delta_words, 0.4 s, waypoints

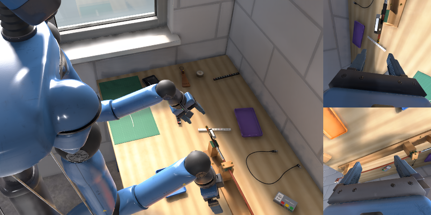R 181 1052 581, 34 94 6, -8 -4 100, 94. L 142 1077 966, 55 82 16, -78 58 -24, 60. Camera 2040, 0 73 68, 100 0 0

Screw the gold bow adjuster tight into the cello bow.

done
